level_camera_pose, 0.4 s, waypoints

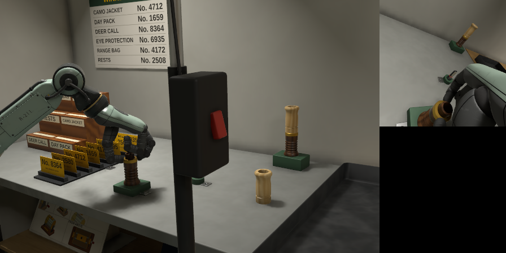R -166 317 976, 2 100 2, 96 -2 28, 18, tips 23 30 129, 23 81 131, 8 53 78, -13 50 69. Base. Camera 1195, -1 23 97, 100 4 0
R458579494502600502596498528018t500500500i500500500m500500500r500500500 B500500500

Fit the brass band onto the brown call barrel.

R459572494502600502596498528021t500497500i500503500m500500501r500500501
